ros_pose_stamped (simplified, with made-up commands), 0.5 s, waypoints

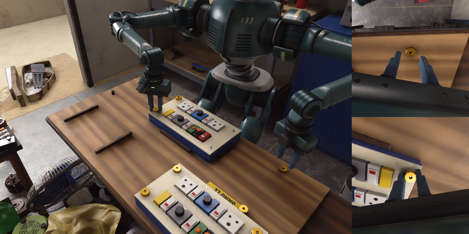R 438 -123 72, 1 1 -100, 35 -94 0, 23. L 405 364 60, 0 1 -100, 44 90 1, 39. Base. Camera 1070 424 672, -64 -46 -61, -58 81 0
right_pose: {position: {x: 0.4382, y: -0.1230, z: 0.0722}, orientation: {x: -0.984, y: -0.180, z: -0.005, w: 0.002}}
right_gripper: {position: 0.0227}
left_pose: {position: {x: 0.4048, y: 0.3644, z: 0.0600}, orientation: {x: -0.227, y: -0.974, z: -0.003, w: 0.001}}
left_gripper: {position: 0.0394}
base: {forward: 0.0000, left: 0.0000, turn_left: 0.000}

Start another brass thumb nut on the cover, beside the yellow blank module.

right_pose: {position: {x: 0.4383, y: -0.1259, z: 0.0681}, orientation: {x: -0.921, y: 0.388, z: -0.003, w: 0.004}}
right_gripper: {position: 0.0000}
left_pose: {position: {x: 0.4062, y: 0.3644, z: 0.0255}, orientation: {x: -0.227, y: -0.974, z: -0.004, w: 0.001}}
